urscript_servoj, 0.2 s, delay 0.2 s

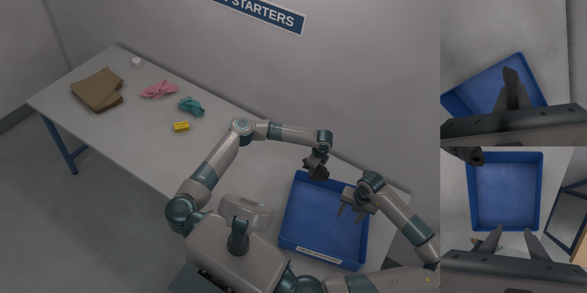R joints 100 53 -81 124 -78 99 -115, 500 -258 318, 6 1 -100, 11 -99 0, 60. L joints 95 8 -93 75 90 -87 152, 688 -36 219, 10 0 -100, 99 -9 10, 16. Torso joints 754. Base. Camera -343 -183 1565, 53 34 -78, 56 -83 2
servoj([1.7540, 0.9257, -1.4113, 2.1557, -1.3693, 1.7319, -2.0006]) # right
rq_move(135) # right
servoj([1.6529, 0.1347, -1.6220, 1.3147, 1.5650, -1.5116, 2.6607]) # left
rq_move(222) # left
set_torso([0.754])
set_base([0.000, 0.000, 0.0000])

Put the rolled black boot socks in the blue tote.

servoj([1.7551, 0.9424, -1.4057, 2.1716, -1.3864, 1.7285, -2.0394]) # right
servoj([1.5758, 0.0930, -1.6846, 1.2808, 1.4710, -1.4136, 2.7800]) # left
rq_move(232) # left
set_base([0.000, 0.000, -0.0002])
